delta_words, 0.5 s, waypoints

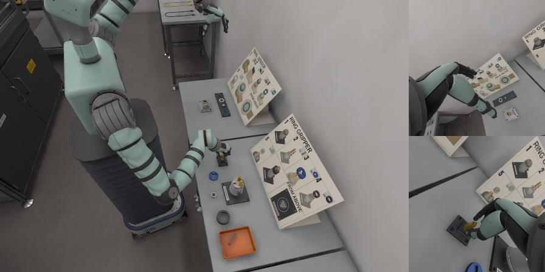R 114 907 602, 0 100 -1, 98 0 18, 14, tips 13 21 105, 13 58 105, 5 37 63. L 53 415 877, 0 100 0, -92 0 -39, 81, tips 13 10 103, 18 -89 104, 3 -90 105. Base. Camera 960, 2 78 63, 100 -2 0

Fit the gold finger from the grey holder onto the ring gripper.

R down 4 tipaway 0 close 3t500505500i500499501m500500500 L right 0 tipaway 0 B500500500
